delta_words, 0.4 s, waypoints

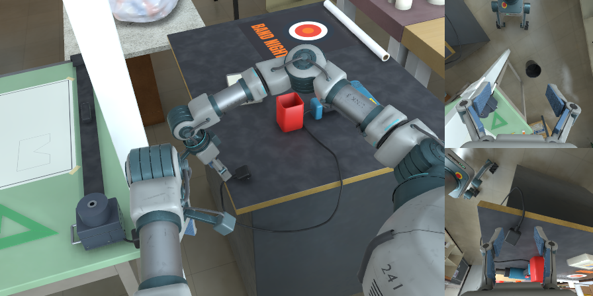R -85 879 847, 32 94 15, -55 5 83, 57. L -130 643 415, 0 100 0, -28 0 -96, 96. Base. Camera 1868, -6 68 73, 100 9 0

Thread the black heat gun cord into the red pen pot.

R left 43 down 57 near 2 tipaway 8 cw 20 tipright 13 close 6 L right 0 tipaway 0 B500500500
